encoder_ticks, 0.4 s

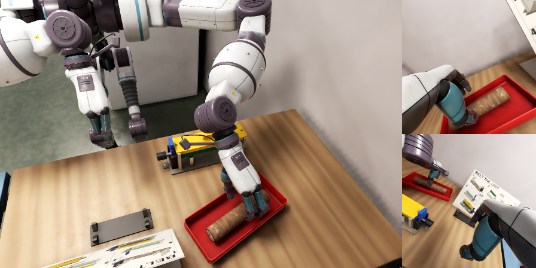R joints 131 28 -77 118 64 -99 83, 665 58 202, 1 0 -100, 100 6 1, 38, tips 22 18 153, 21 98 155, 8 55 92. L joints -38 126 68 95 49 -61 77, 917 377 88, 20 9 -98, -91 -35 -22, 57, tips 21 -19 153, 30 -96 155, 6 -97 155. Torso joints 290. Base. Camera 1180 176 717, -63 19 -75, 25 97 3
3543,2362,1175,3396,2781,925,2987,38,22,18,153,21,98,155,8,55,92,1612,3477,2823,3133,2610,1355,2920,57,21,-19,153,30,-96,155,6,-97,155,290,0,0,2048

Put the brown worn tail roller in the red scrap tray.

3546,2362,1177,3396,2783,923,2987,38,22,18,153,21,98,155,8,55,92,1690,3413,2841,3247,2651,1268,2898,57,21,-19,153,30,-96,155,6,-97,155,288,0,0,2048
